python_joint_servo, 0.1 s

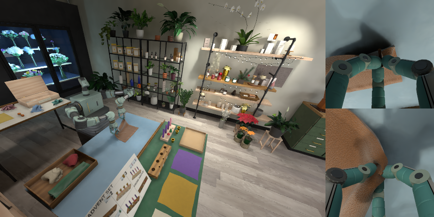R joints 97 25 -104 111 -123 92 50, 469 -77 51, 13 0 -99, -98 -16 -12, 7, tips 0 -14 145, 7 6 143, -10 3 144. L joints 101 35 -96 125 -122 103 164, 420 127 112, 13 0 -99, -28 96 -4, 1, tips 0 12 145, 7 -2 143, -3 -5 142. Torso joints 287. Base. Camera 1324 -837 1039, -31 80 -51, 91 40 6
right.servo_j([1.700, 0.435, -1.819, 1.939, -2.140, 1.603, 0.879])
right.gripper.move(0.007)
right.move_thumb(0.000, -0.014, 0.145)
right.move_index(0.007, 0.006, 0.143)
right.move_middle(-0.010, 0.003, 0.144)
left.servo_j([1.761, 0.617, -1.677, 2.182, -2.130, 1.790, 2.860])
left.gripper.move(0.001)
left.move_thumb(0.000, 0.012, 0.145)
left.move_index(0.007, -0.002, 0.143)
left.move_middle(-0.003, -0.005, 0.142)
torso.move(0.287)
base.move(0.000, 0.000, 0.000)

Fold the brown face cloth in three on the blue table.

right.servo_j([1.678, 0.431, -1.809, 1.909, -2.111, 1.619, 0.910])
right.gripper.move(0.000)
right.move_thumb(0.000, -0.001, 0.138)
right.move_index(-0.005, -0.003, 0.135)
right.move_middle(0.005, -0.003, 0.134)
left.servo_j([1.698, 0.630, -1.701, 2.247, -2.153, 1.759, 2.849])
left.gripper.move(0.000)
left.move_thumb(0.000, 0.000, 0.138)
left.move_index(-0.007, 0.004, 0.134)
left.move_middle(0.008, 0.004, 0.134)
